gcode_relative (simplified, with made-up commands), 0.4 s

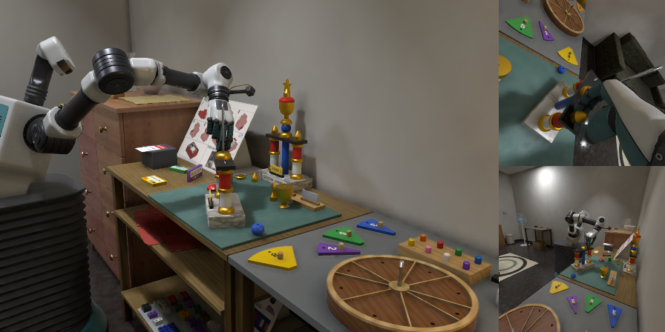R 432 -590 917, -14 7 -99, -49 -87 0, 14, tips 11 31 123, 24 61 125, 5 61 125, -10 41 58, -21 40 53. Base. Camera -404 -1550 1210, 68 69 -27, 71 -70 0

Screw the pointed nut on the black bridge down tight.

G91 G1 X-0.1 Y0.0 Z-0.2 A0.0 B-0.1 C-2.1 S0.0
M100 (thumb) 1.9 1.1 -0.6
M100 (index) -0.1 -1.1 -0.8
M100 (ring) 0.1 1.1 -1.1
M100 (little) -0.6 1.7 -1.8
